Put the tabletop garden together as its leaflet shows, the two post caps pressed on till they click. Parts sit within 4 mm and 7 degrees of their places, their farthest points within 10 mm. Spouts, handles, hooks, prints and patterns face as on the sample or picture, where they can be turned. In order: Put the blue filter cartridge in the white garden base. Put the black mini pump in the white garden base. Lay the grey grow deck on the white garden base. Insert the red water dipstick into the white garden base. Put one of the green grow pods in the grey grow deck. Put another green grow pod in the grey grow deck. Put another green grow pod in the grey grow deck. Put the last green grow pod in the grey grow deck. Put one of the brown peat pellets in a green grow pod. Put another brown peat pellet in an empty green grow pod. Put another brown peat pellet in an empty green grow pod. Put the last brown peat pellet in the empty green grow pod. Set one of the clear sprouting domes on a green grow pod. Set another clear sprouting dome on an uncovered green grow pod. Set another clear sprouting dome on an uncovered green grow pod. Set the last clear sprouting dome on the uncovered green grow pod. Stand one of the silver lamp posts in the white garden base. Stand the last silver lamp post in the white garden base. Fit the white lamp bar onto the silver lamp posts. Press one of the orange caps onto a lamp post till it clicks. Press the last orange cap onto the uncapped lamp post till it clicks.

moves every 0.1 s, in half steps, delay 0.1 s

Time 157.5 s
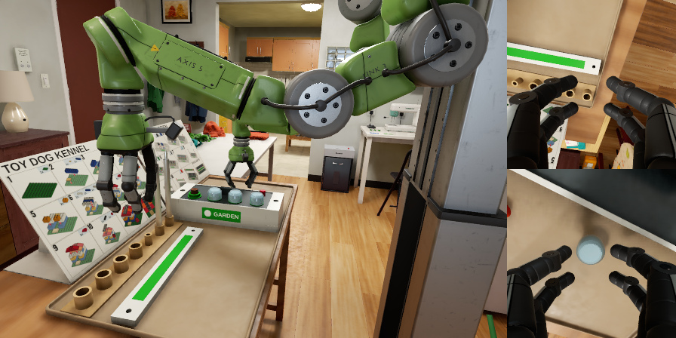C517 R492599511500600500403500474044t518470646i518530646m482530646r482470646e554525467 L449554366500600500496500400032t519524647i518476647m482476647r482524647e523510361

hold
hold
hold
R500508500
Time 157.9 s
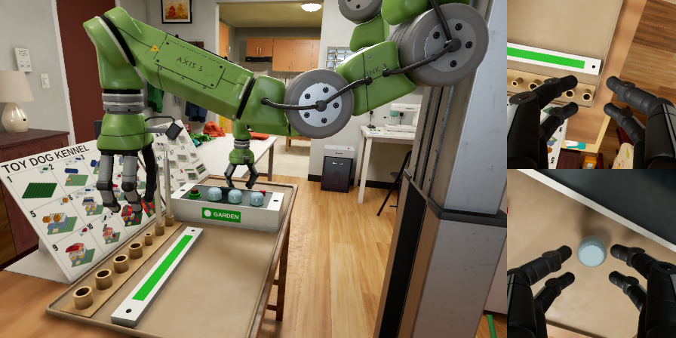C517 R492599511500600500403500474044t518470646i518530646m482530646r482470646e554525466 L449554366500600500496500400032t519524647i518476647m482476647r482524647e523510361

R500520500
R500532500
R503540499
R503532499
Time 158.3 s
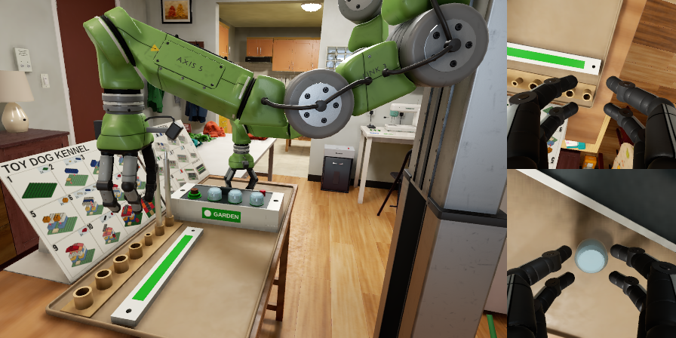C517 R491606511500600500403500474044t518470646i518530646m482530646r482470646e553526467 L449554366500600500496500400032t519524647i518476647m482476647r482524647e523510361

R503518499
R501508498
R500500500
hold
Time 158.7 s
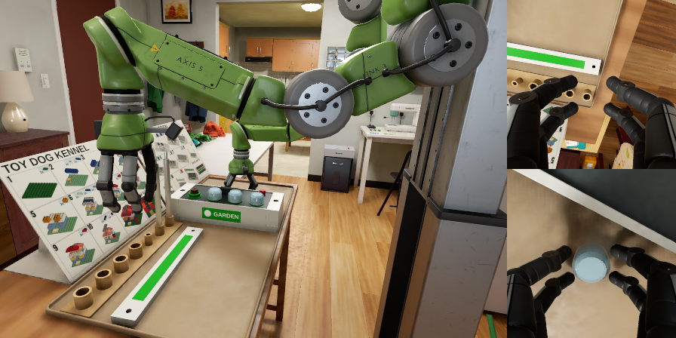C517 R491609511500600500403500474043t518470646i518530646m482529646r482470646e552527468 L449554366500600500496500400032t519524647i518476647m482476647r482524647e523510361

hold
Rt500502500i500498500m500498500r500502500
Rt500507500i500492500m500493500r500508500
Rt500511500i500488500m500489500r500512500
Rt500505500i500496500m500496500r500504500
Rt500502500i500495499m500495499r500505499
Rt500504498i500490496m500492497r500509497
